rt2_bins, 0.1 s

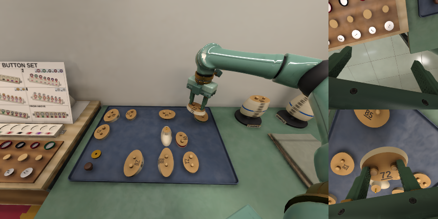R 508 -342 165, 0 1 -100, -93 -38 -1, 49. L 518 386 262, 0 0 -100, -78 -62 0, 110. Base. Camera 168 -33 520, 69 -29 -67, -39 -92 0

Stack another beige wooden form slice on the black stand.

0 126 106 132 127 127 140 165 128 128 128 128 128 128 0 128 128 128
